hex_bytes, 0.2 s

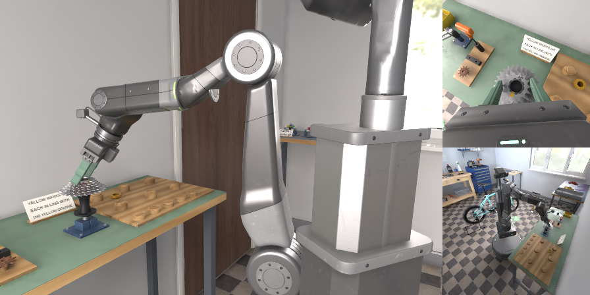R -372 237 833, -56 83 1, 2 0 100, 59. Base. Camera 381, 0 19 98, 100 0 0

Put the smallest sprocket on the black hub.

80C8017EF7F080E7F557A800800800
